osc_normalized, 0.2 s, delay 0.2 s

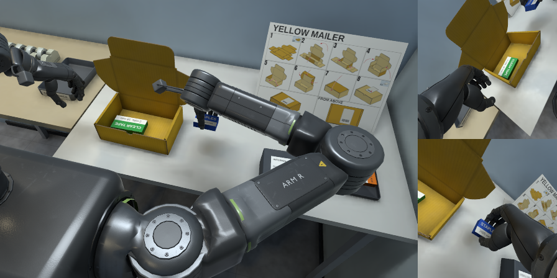R 464 -165 132, 0 0 -100, 100 0 0, 35, tips 15 22 124, 21 72 125, 4 72 125, -12 71 121, -28 70 109. L 414 217 157, 0 0 -100, -86 52 0, 31, tips 14 -24 124, 21 -69 125, 4 -69 125, -12 -70 122, -28 -73 109. Base. Camera -76 -289 712, 62 13 -77, 23 -97 3

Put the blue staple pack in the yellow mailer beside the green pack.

[0.019, 0.290, -0.034, -0.001, 0.001, 0.019, 0.58, 0.000, 0.000, 0.000, 0.000, 0.000, 0.000, 0.000, 0.000, 0.000, 0.000, 0.000, 0.000, 0.000, 0.000, 0.000, 0.000, 0.002, -0.001, 0.000, 0.000, 0.000, 0.36, 0.000, 0.000, 0.000, 0.000, 0.000, 0.000, 0.000, 0.000, 0.000, 0.000, 0.000, 0.000, 0.000, 0.000, 0.000, 0.000, 0.000, 0.000]
